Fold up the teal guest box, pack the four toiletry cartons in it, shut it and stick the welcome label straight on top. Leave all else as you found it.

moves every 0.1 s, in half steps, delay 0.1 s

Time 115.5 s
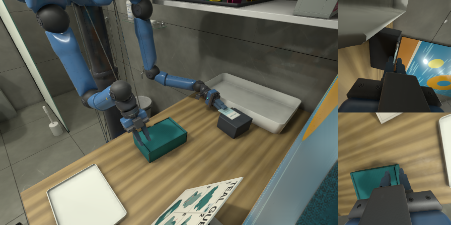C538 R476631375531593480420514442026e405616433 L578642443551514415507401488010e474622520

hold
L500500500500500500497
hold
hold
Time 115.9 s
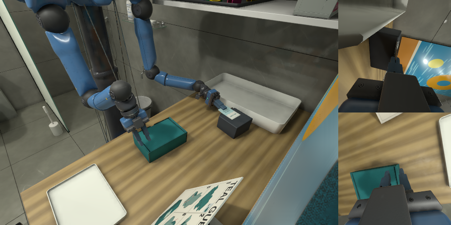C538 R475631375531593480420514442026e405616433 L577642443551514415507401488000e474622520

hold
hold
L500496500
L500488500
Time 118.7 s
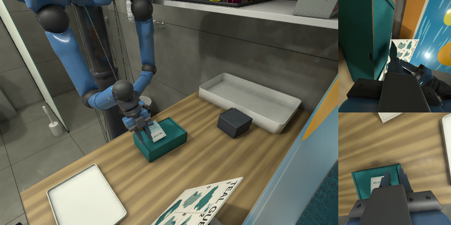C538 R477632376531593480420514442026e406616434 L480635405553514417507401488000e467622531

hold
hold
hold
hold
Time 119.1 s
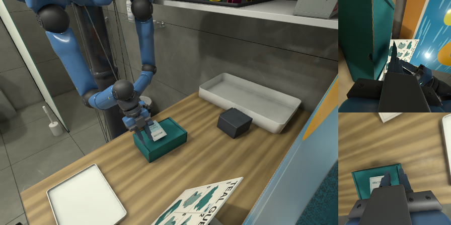C538 R477631377531593480420514442026e406616434 L480635405553514416507401488000e467622531

hold
R527512523499500510500 L503516500
R556526545500500518500 L507530498500502500500
R568530553499500520500 L507530498
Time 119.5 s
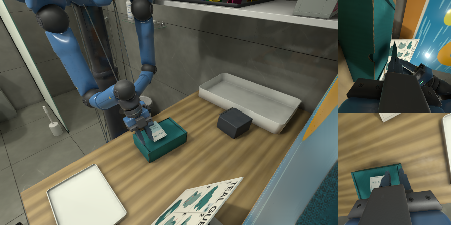C538 R479633378528594480419512442026e408615434 L480637405553514416507401488000e467622531

R563528549497500519500 L503522500
R539528531500500513500 L499510502
R512528510
R497528500
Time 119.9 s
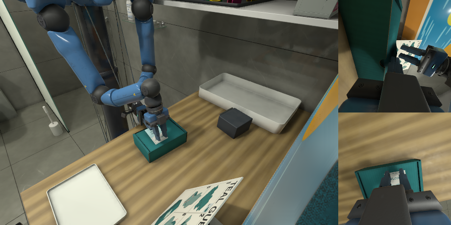C538 R492639388515597479419500442026e418612436 L481641405552514416507401488000e467622531

R494528500
R498516499
hold
hold
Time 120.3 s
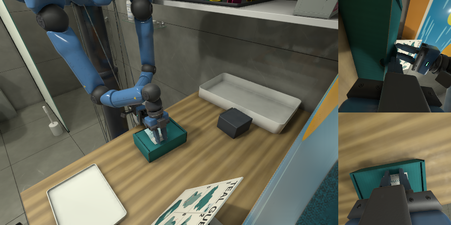C538 R492644388515597479419501442026e416613436 L481641405553514416507401488000e467622531

L500500500500500500509
hold
hold
hold
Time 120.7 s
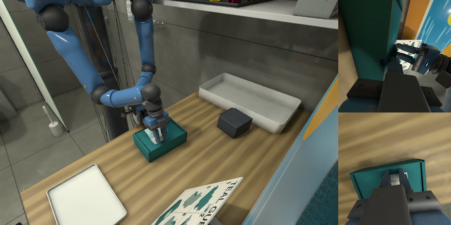C538 R492644388515597479419500442026e416613436 L481641405552514416508401489000e467622531

hold
hold
hold
hold
L494500513
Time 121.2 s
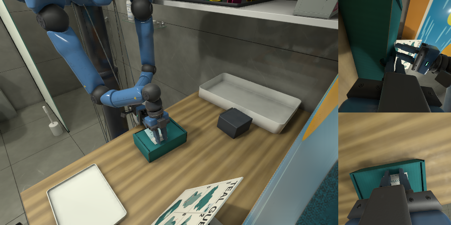C538 R492644388515597479419500442026e416613436 L481641405552514416507401488009e467622531

L484498537500502500500
L486490559500502500540
L505482575500500500540
R492502512 L527476576503496503540
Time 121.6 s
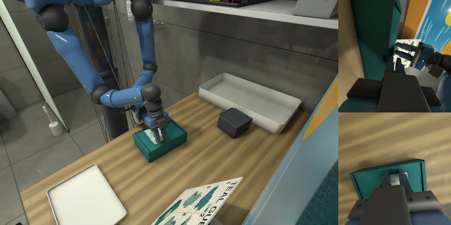C538 R492644388515597479419500442026e416613436 L478640413552514415507401488009e470621538

R477492533 L549474568509490505540
R471490541 L563472562515484507530
R477496530 L564470560516482509500
R487506515 L564470560517482511500
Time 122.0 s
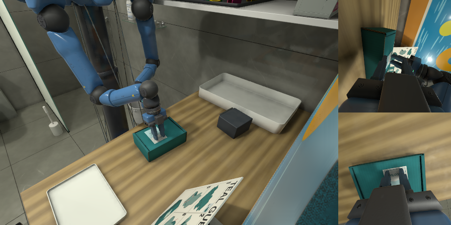C538 R488643394515597479419500442026e412615440 L488635428557522420512402482048e472617553

R495514506 L566472559515480513500
R500512500 L567472557512480513500
L567472557512480513500
R500500500 L552480547509484511500
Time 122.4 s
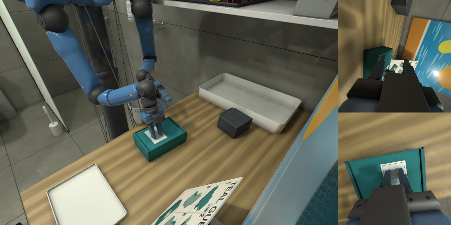C538 R486644396515597479419500442026e410616441 L502628442564536432525407474050e466614561

R497490503 L524490521
R492486512
R482492527
R476502532
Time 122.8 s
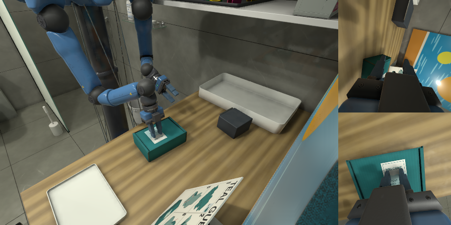C538 R486643397515597479419500442026e410616442 L509625448566542438531409472050e461613562

R481506526
R489510517
R496512505
R500512500
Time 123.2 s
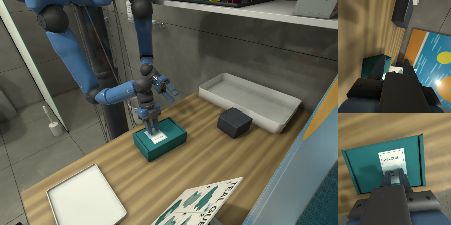C538 R482644403515597479419500442026e405618445 L509625448567542438531409472050e461613562

hold
R499500502
R497490503
R483476496497500497524 L500500500
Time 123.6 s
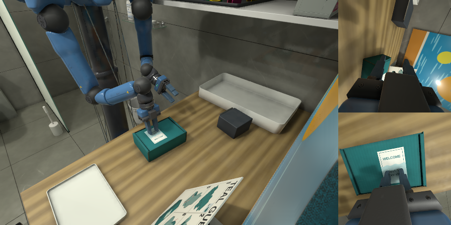C538 R481644403515597479419500442026e405618445 L509625448567542438531409472050e461613562

R453464481491500495500
R432460471490500494500
R429460469491500492500
R431460467488500492500
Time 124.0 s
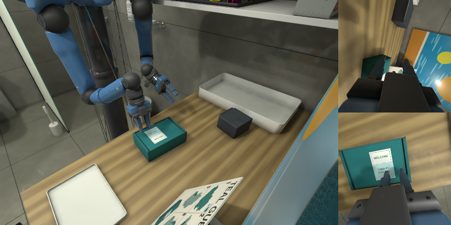C538 R471637399519595474419500442036e399620446 L509625448567542438531409472050e461613562

R432460468488500492500
R434460470490500494500
R432460468490500494500
R429460469488500492500
